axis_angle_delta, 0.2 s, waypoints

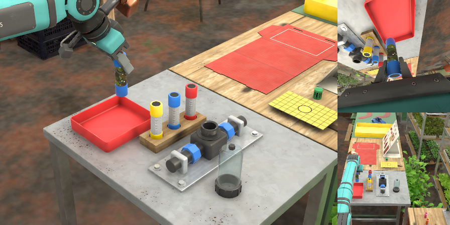R 514 74 189, 50 6 -86, -14 99 -1, 29. Camera 24 -880 762, 45 70 -55, 84 -54 1

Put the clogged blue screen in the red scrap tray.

position: -1.6 2.3 -5.8; rotation: 0.10 -0.06 0.99 4.0; gripper: 1.9
